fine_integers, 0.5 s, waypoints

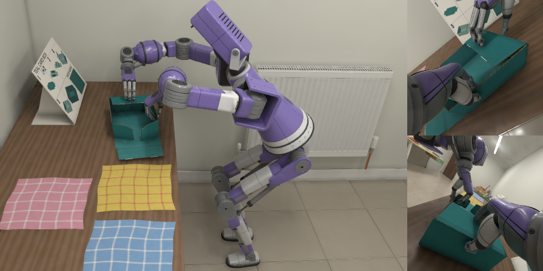R 579 -170 91, -3 39 -92, -7 92 40, 61, tips 15 9 124, 20 84 126, 4 86 126, -12 85 122. L 470 -45 61, -12 -1 -99, -99 0 12, 0, tips 16 -40 124, 21 -52 124, 5 -50 124, -12 -48 121. Base. Camera 471 1662 1051, -11 -84 -54, -99 9 6
57882,-16963,9057,1157,-30593,-6307,6053,1511,936,12449,2049,8394,12557,367,8583,12562,-1229,8470,12204,46981,-4451,6066,21536,-21589,-1239,0,1588,-3954,12369,2059,-5241,12400,471,-5043,12443,-1193,-4782,12132,0,0,0

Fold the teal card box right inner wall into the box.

58255,-17237,7478,1498,-31124,-2946,4420,1509,2136,12352,2051,7784,12560,373,8071,12550,-1225,7867,12205,47076,-4472,5480,21569,-21546,-1293,0,1923,-6989,10917,2018,-3765,11714,459,-4332,12080,-1157,-4494,12029,3,-11,2
